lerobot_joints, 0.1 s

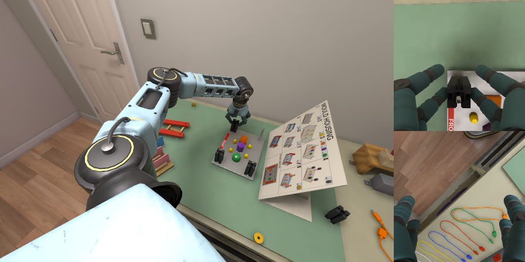R joints -25 119 30 108 116 -84 -46, 431 -339 274, 0 0 -100, 24 97 0, 112, tips 19 -66 131, 19 66 131, -19 66 131, -19 -66 131. L joints 88 57 -104 71 -100 63 -43, 595 443 95, 27 16 -95, 47 -88 -1, 39, tips 19 28 131, 19 -27 131, -19 -21 133, -19 21 133. Torso joints 704. Base. Head 56 45. Camera 99 68 607, 40 58 -71, 83 -56 0
{"right_j1.pos": -24.7, "right_j2.pos": 118.8, "right_j3.pos": 29.9, "right_j4.pos": 107.8, "right_j5.pos": 115.6, "right_j6.pos": -84.2, "right_j7.pos": -46.1, "right_grip.pos": 100, "right_thumb_x.pos": 18.6, "right_thumb_y.pos": -65.9, "right_thumb_z.pos": 131.1, "right_index_x.pos": 18.6, "right_index_y.pos": 65.7, "right_index_z.pos": 131.2, "right_middle_x.pos": -18.6, "right_middle_y.pos": 65.7, "right_middle_z.pos": 131.2, "right_ring_x.pos": -18.6, "right_ring_y.pos": -65.7, "right_ring_z.pos": 131.2, "left_j1.pos": 88.4, "left_j2.pos": 57.3, "left_j3.pos": -103.9, "left_j4.pos": 71.4, "left_j5.pos": -99.9, "left_j6.pos": 62.7, "left_j7.pos": -42.9, "left_grip.pos": 35, "left_thumb_x.pos": 18.6, "left_thumb_y.pos": 27.9, "left_thumb_z.pos": 131.3, "left_index_x.pos": 18.6, "left_index_y.pos": -27.2, "left_index_z.pos": 131.4, "left_middle_x.pos": -18.6, "left_middle_y.pos": -21.0, "left_middle_z.pos": 132.9, "left_ring_x.pos": -18.6, "left_ring_y.pos": 20.8, "left_ring_z.pos": 132.8, "t1.pos": 704.4, "forward.pos": 0.0, "left.pos": 0.0, "turn_left.pos": 0.0, "pan.pos": 55.8, "tilt.pos": 45.0}

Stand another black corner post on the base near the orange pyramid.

{"right_j1.pos": -24.7, "right_j2.pos": 118.8, "right_j3.pos": 29.9, "right_j4.pos": 107.8, "right_j5.pos": 115.6, "right_j6.pos": -84.2, "right_j7.pos": -46.1, "right_grip.pos": 100, "right_thumb_x.pos": 18.6, "right_thumb_y.pos": -65.8, "right_thumb_z.pos": 131.2, "right_index_x.pos": 18.6, "right_index_y.pos": 65.7, "right_index_z.pos": 131.2, "right_middle_x.pos": -18.6, "right_middle_y.pos": 65.7, "right_middle_z.pos": 131.2, "right_ring_x.pos": -18.6, "right_ring_y.pos": -65.7, "right_ring_z.pos": 131.2, "left_j1.pos": 87.5, "left_j2.pos": 57.0, "left_j3.pos": -104.0, "left_j4.pos": 71.0, "left_j5.pos": -100.1, "left_j6.pos": 61.7, "left_j7.pos": -42.7, "left_grip.pos": 35, "left_thumb_x.pos": 18.6, "left_thumb_y.pos": 28.1, "left_thumb_z.pos": 131.3, "left_index_x.pos": 18.6, "left_index_y.pos": -27.6, "left_index_z.pos": 131.4, "left_middle_x.pos": -18.6, "left_middle_y.pos": -11.5, "left_middle_z.pos": 130.5, "left_ring_x.pos": -18.6, "left_ring_y.pos": 10.4, "left_ring_z.pos": 130.0, "t1.pos": 704.4, "forward.pos": 0.0, "left.pos": 0.0, "turn_left.pos": 0.0, "pan.pos": 55.8, "tilt.pos": 45.0}
